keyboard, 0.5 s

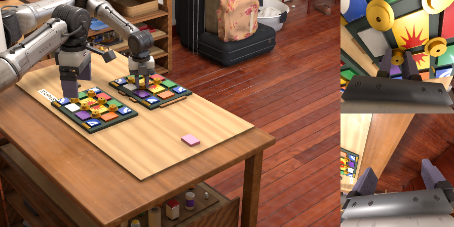R -247 633 1281, 0 100 0, -19 0 -98, 94. L -117 942 1910, 0 100 0, 98 0 18, 24. Base. Camera 991, 0 49 87, 100 1 0

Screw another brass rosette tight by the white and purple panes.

L> e63 x8
